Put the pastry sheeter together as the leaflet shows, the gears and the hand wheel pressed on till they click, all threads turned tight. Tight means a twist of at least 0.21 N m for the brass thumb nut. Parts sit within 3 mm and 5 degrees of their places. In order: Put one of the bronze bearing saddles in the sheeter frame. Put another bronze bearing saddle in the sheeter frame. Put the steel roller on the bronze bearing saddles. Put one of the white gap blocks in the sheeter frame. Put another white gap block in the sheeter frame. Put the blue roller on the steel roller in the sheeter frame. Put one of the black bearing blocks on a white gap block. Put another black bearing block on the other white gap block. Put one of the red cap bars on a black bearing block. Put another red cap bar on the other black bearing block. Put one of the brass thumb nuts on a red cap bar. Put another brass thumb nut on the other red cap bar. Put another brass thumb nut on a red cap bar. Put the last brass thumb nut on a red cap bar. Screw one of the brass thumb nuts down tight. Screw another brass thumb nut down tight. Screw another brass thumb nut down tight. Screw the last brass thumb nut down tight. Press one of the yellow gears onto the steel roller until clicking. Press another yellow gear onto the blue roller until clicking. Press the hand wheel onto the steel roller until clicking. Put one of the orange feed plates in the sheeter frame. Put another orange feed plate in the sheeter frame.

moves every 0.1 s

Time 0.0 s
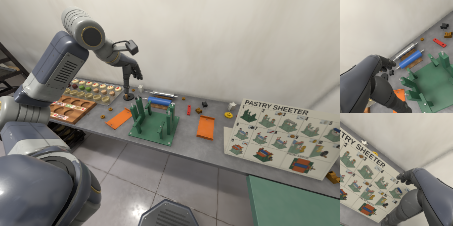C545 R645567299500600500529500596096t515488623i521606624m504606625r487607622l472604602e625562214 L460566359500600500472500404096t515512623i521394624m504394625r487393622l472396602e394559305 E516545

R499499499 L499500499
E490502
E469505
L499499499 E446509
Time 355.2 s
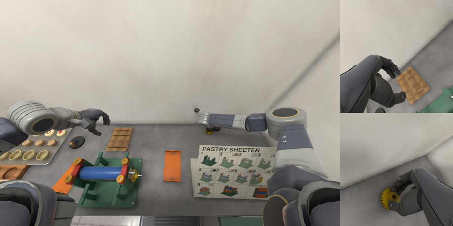C548 R570671361500600500587500549019t515528625i525562626m506562627r490540566l478539560e592575303 L423607323500600500481500402040t515481625i524425626m506425625r490460566l479461560e371552233 E500548

Rt503524490m499487494
Rt503526491i498486496m499487495r500500497
R500494499t502524491i498486495r500500497l501500498
R500484499l500500498
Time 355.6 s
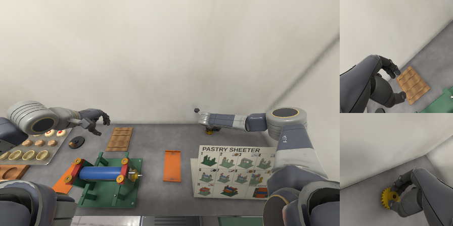C548 R570670361500600499587500549016t516530624i524561626m505561626r490540562l479539556e592574302 L423607323500600500481500402040t515481625i524425626m506425625r490460566l479461560e371552233 E500548

R501476496r500500497l500500498
R501472492r500500497l500500498e509481497
R501468488e511477495
R500462484r500501497l500501498e512474493
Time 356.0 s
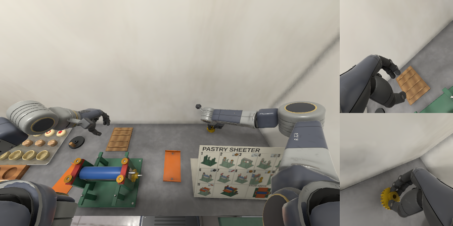C548 R570658359500600500587500549016t516530624i525561625m505561626r491540559l479539554e596566301 L423607323500600500481500402040t515481625i524425626m506425625r490460566l479461560e371552233 E500548

R500455479500499501500t502526490i497486495m501486494l500501498e516470488 Le500498502
R499449476499498501500t502529488i497484494m500485493r499501498e516465485
R496449478496491503500t503532486i496483493m500483492r499501499l500501499e516464481
R490454484492481506500t503534485i496482493m499482491l500501499
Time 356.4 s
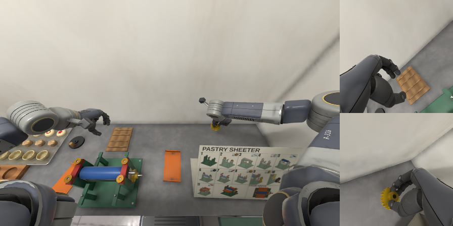C548 R569640350499600499585501552015t516531624i525561625m506561626r490541557l479540552e603551294 L423607323500600500481500402040t515481625i524425626m506425625r490460566l479461560e371551233 E500548

R487463490491473508500t503533485r500502499
R488470496492469508500l500501499e520494474
R491471499495468507500e520503474
R494468501499467505500e521511473
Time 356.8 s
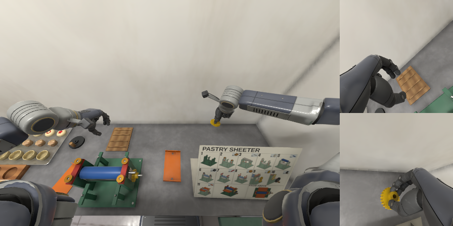C548 R563623347492598484552518584015t516531624i525561626m506561626r490543556l478542551e612546282 L423607323500600500481500402040t515481625i524425626m506425625r490460566l479461560e371552233 E500548

R499464502503467503500
R503462502507468501500
R505463502509471500500
R506466502509476499500
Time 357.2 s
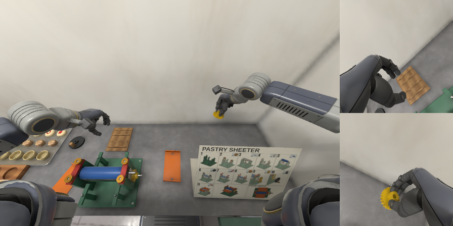C548 R564607348496599490507511599015t516531624i525561626m506561626r490543556l478542551e618548270 L422607323500600500481500402040t515481625i524425626m506425625r490460566l479461560e371552233 E500548

R507472502508481498500
R506479501507485498500e505499485
R504487500505490499500
R502494499
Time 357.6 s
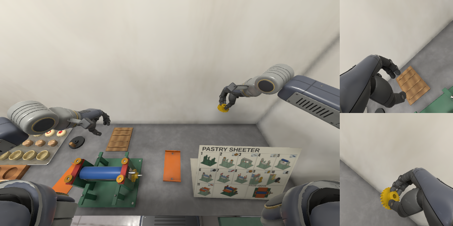C548 R566598350500600500485500599015t516531624i525561626m506561626r490543556l478542551e621547263 L422607323500600500481500402040t515481625i524425626m506425625r490460566l479461560e371552233 E500548

hold
R500500499
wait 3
R499500498
hold
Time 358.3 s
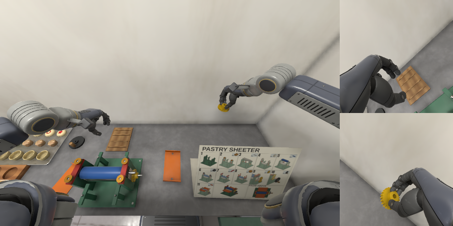C548 R566597350500600500484500599015t516531624i525561626m506561626r490543556l478542551e621548263 L422607323500600500481500402040t515481625i524425626m506425625r490460566l479461560e371552233 E500548

hold
hold
Re501506501
Re501516504
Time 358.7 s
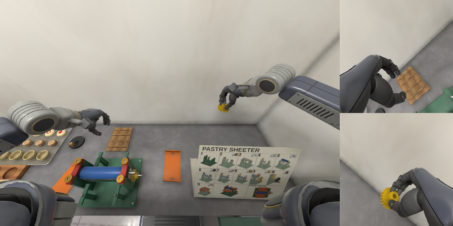C548 R566597350500600500484500599015t516531624i525561626m506561626r490543556l478542551e621549263 L422607323500600500481500402040t515481625i524425626m506425625r490460566l479461560e371552233 E500548

Re501521505
Re500519505
hold
hold
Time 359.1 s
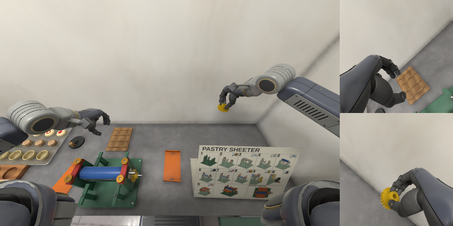C548 R566597350500600500484500599015t516531624i525561626m506561626r490543556l478542551e621555264 L422607323500600500481500402040t515481625i524425626m506425625r490460566l479461560e371551233 E500548

hold
Rt503532486i496481492 B500502500
B499507500
B498514500
B497520500
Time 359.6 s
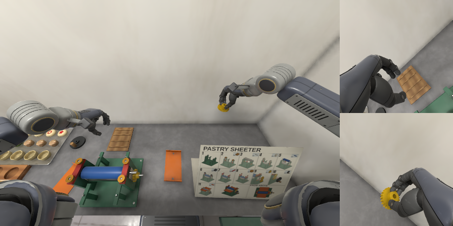C548 R566598350500600500484500599015t516531624i525561625m506561626r490543556l478542551e620555264 L422607323500600500481500402040t515481625i524425626m506425625r490460566l479461560e370551233 E500548

B497527501
B496534501
B495539501
B494544500
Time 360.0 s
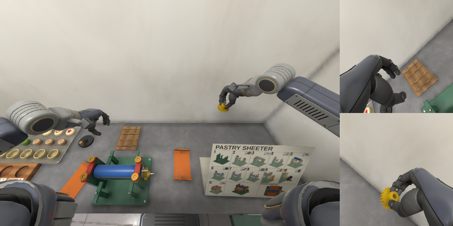C548 R566597350500600500484500599015t516531624i525561625m506561626r490543556l478542551e621555264 L422607323500600500481500402040t515481625i524425626m506425625r490460566l479461560e371552233 E500548

B494549501
B493554501
B493558501
B492561501
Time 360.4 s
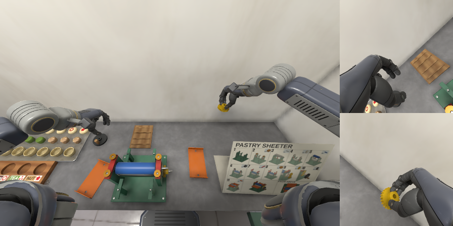C548 R566597350500600500484500599015t516531624i525561625m506561626r490543556l478542551e621555264 L422607323500600500481500402040t515481625i524425626m506425625r490460566l479461560e370551233 E500548

R498499499 B492564501
B491566501
B492567501
B491568501
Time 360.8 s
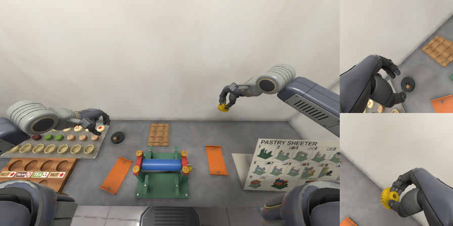C548 R566597350500600500484500599015t516531624i525561625m506561626r490543556l478542551e622555264 L422607323500600500481500402040t515481625i524425626m506425625r490460566l479461560e371551233 E500548

B491568501
B491567501
B492566502
B492564502
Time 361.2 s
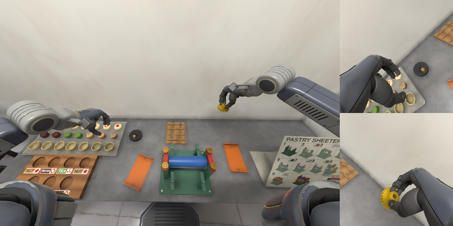C548 R566597350500600500484500599015t516531624i525561625m506561626r490543556l478542551e622555264 L423607323500600500481500402040t515481625i524425626m506425625r490460566l479461560e371551233 E500548

B492561501
B493558500
B493554501
B494550501
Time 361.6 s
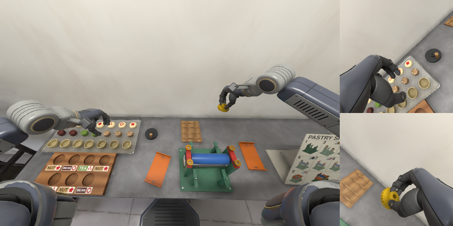C548 R566597350500600500484500599015t516531624i525561625m506561626r490543556l478542551e622555264 L423607323500600500481500402040t515481625i524425626m506425625r490460566l479461560e372552233 E500548

B494545501
B495539501
B496533501
B497527500
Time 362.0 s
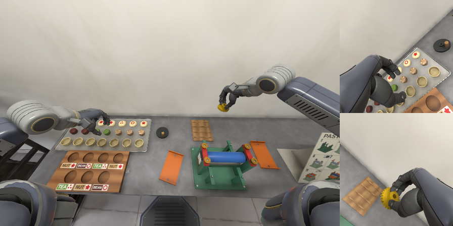C548 R566597350500600500484500599015t516531624i525561625m506561626r490543556l478542551e623555264 L423607323501600500481500402040t515481625i524425626m506425625r490460566l479461560e372551234 E500548

B497521500
B498514500
B499508500
hold
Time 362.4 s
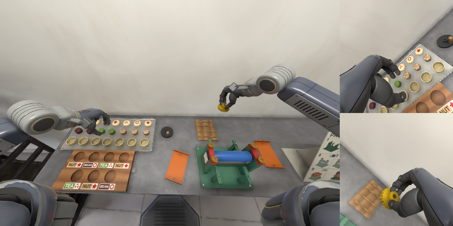C548 R567597350500600500484500599015t516531624i525561625m506561626r490543556l478542551e623555264 L423607323500600500481500402040t515481625i524425626m506425625r490460566l479461560e372551234 E500548

hold
hold
hold
hold
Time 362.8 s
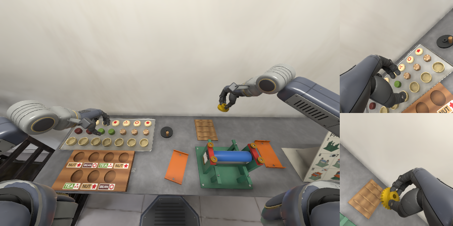C548 R566597350500600500484500599015t516531624i525561625m506561626r490543556l478542551e621555264 L422607323500600500481500402040t515481625i524425626m506425625r490460566l479461560e371551233 E500548

hold
R507502493498502505500i495480492m499481490
R517505487496504511500
R525508482495506516500t502529488i496482493m501483491
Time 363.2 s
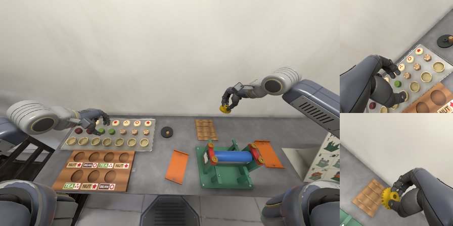C548 R569598347492600497487502599014t516531624i522561626m502559625r490543556l478542551e623559259 L423607323500600500481500402040t515481625i524425626m506425625r490460566l479461560e372551233 E500548

R531511477494508520500t500523492i499485495m504487493
R537513472492510525500e503535454
R541515469490511528500t498526491i498484494m500487494e498535455
R543517467489511529500t500530488i497483493m499486493e493536459
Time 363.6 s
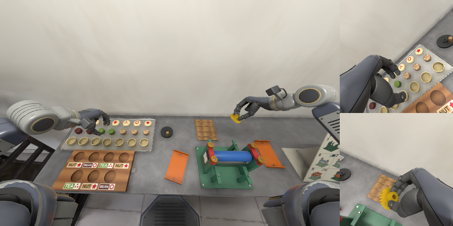C548 R583604336456589490499511599016t516529625i524561626m507560626r490543556l478542551e624574241 L422607323500600500481500402040t515481625i524425626m506425625r490460566l479461560e371552233 E500548

R543518466490511530500t501534486i497482493m499484492e489535465
R543518465490511530500t504535484m499483491e488530471
R543519465489511530500t504535485i496482493e488524478
R543519465489511530500t506535485e489520485
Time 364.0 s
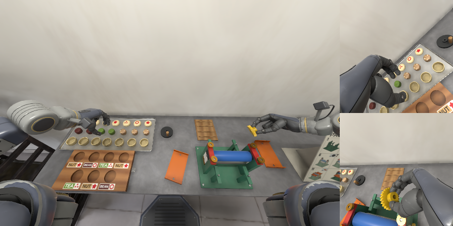C548 R600611321419558489507527596016t512530624i525560625m509561626r490543556l478542551e619587227 L422607323500600500481500402040t515481625i524425626m506425625r490460566l479461560e371552234 E500548

R542520464489511529500e491516490
R540521464490511529500e493514496
R537523467490510527500t510534485i497483493
R529534474492508521500
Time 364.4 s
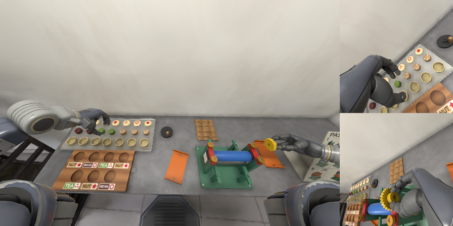C548 R617619306401517499507545589016t511529624i523560625m510561626r490543556l478542551e615594225 L422607323500600500481500402040t515481625i524425626m506425625r490460566l479461560e371551234 E500548

R519545483495505514500
R508546491497502507500
R499540497e498509517
R490526500t509535485e496507504
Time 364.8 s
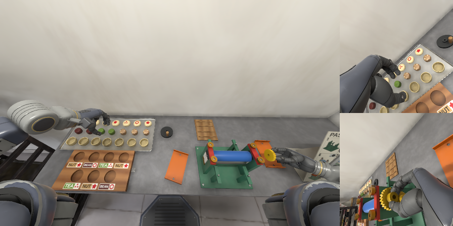C548 R622637301400503503504550587017t513529624i522560626m510561626r490543556l478542551e613600233 L422607323500600500481500402040t515481625i524425626m506425625r490460566l479461560e371551234 E500548

R484513500e493508492
R488504498
hold
hold
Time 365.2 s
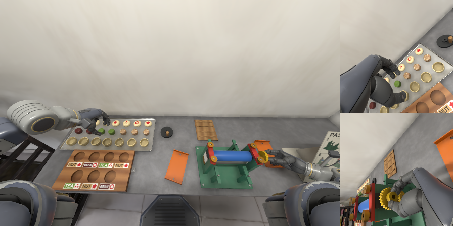C548 R618641301400503503505550587017t516529624i522561626m510561626r490543556l478542551e611602231 L422607323500600500481500402040t515481625i524425626m506425625r490460566l479461560e371551234 E500548

R500499500
hold
R499501500496499499500
R498502501493498498500m496482491
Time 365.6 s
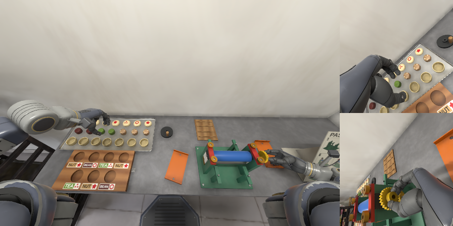C548 R617641302400504503504552585017t516529625i522561626m510561626r490543556l478542551e612602231 L422607323500600500481500402040t515481625i524425626m506425625r490460566l479461560e371551234 E500548

R496501501495499498500
R495500500
R495499499
R495499499
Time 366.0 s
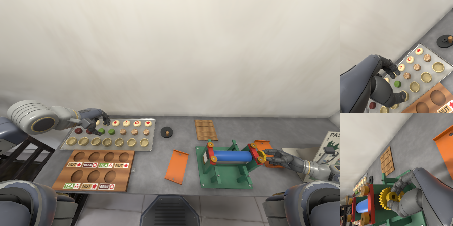C548 R616641302400506501504556583017t517529625i522561626m509560626r490543556l478542551e612602230 L422607323500600500481500402040t515481625i524425626m506425625r490460566l479461560e371551234 E500548

R493499499
R491499500
R491499500
R491499499
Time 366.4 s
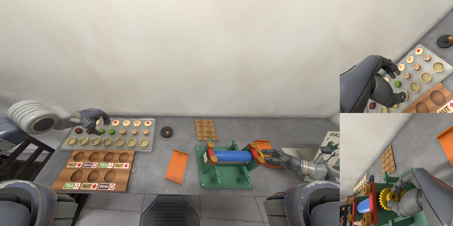C548 R613641303400506501504556583017t518529625i522561626m509560626r490543556l478542551e610603227 L422607323500600500481500402040t515481625i524425626m506425625r490460566l479461560e371551234 E500548

R494500499
hold
Rt503535484i499483493m496482490
R500499499
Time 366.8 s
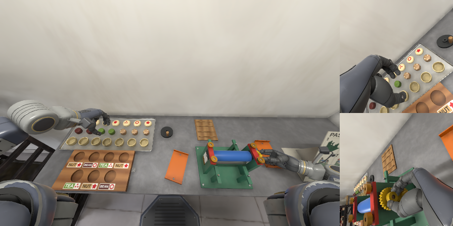C548 R611641303400506501504556583017t518529625i522561626m508559625r490543556l478542551e609604226 L422607323500600500481500402040t515481625i524425626m506425625r490460566l479461560e371551234 E500548

hold
Rt502535485i497481493m501488494
R497500500
R492500500t499533485i497481492
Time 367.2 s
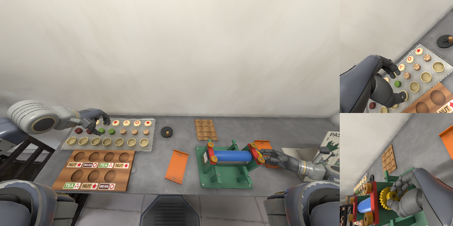C548 R611641302400506501504556583014t520530624i524562626m505557625r490543556l478542551e609604226 L422607323500600500481500402040t515481625i524425626m506425625r490460566l479461560e371551234 E500548

R488500500
R485500501e496502492
R482499501500499501500t498533486i496481493
R478499501t500534485m500486493
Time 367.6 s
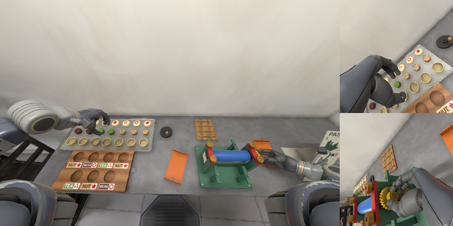C548 R608642303400506503506556583014t520530624i525561625m505557624r490543556l478542551e607604223 L422607323500600500481500402040t515481625i524425626m506425625r490460566l479461560e369552234 E500548

R476499501
hold
hold
hold
